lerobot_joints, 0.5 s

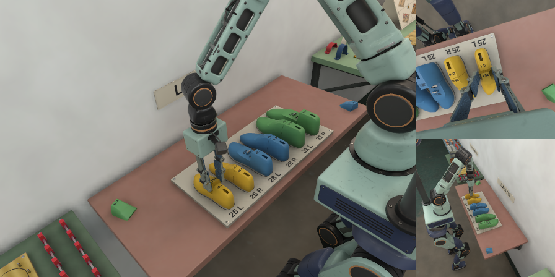R joints -1 38 42 119 -36 39 -113, 355 247 80, -6 1 -100, 1 100 1, 36. Torso joints 376. Base. Camera -107 616 724, 60 -48 -64, -68 -73 -10
{"j1.pos": -1.0, "j2.pos": 38.4, "j3.pos": 41.9, "j4.pos": 118.8, "j5.pos": -36.4, "j6.pos": 39.3, "j7.pos": -112.8, "grip.pos": 26, "t1.pos": 376.4, "forward.pos": 0.0, "left.pos": 0.0, "turn_left.pos": 0.0}

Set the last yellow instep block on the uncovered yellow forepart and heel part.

{"j1.pos": -2.7, "j2.pos": 40.3, "j3.pos": 39.9, "j4.pos": 118.9, "j5.pos": -38.4, "j6.pos": 37.3, "j7.pos": -111.2, "grip.pos": 16, "t1.pos": 376.3, "forward.pos": -0.2, "left.pos": -0.2, "turn_left.pos": 0.0}
